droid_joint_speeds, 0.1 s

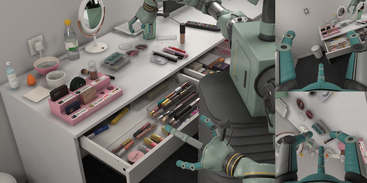R joints 81 84 -58 118 120 -136 9, 410 -554 213, 28 -39 -88, 44 87 -24, 53, tips 0 -34 146, 30 17 146, -29 17 146. L joints 0 33 50 140 -97 94 -125, 343 266 259, 61 -79 -7, -76 -61 22, 142, tips 0 82 147, 71 -41 147, -71 -41 147. Torso joints 256. Base. Camera 482 1070 953, -2 -83 -55, -100 7 -6

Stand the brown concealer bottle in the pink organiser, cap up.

[-0.06, 0.92, -0.16, 0.07, -0.40, 1.00, -1.12, 0.63, 0.000, 0.000, 0.000, 0.000, 0.000, 0.000, 0.000, 0.000, 0.000, 0.00, 0.00, -0.01, -0.01, 0.00, 0.00, -0.01, 0.00, 0.000, 0.000, 0.000, 0.000, 0.000, 0.000, 0.000, 0.000, 0.000, 0.000, 0.000, 0.000, 0.00]
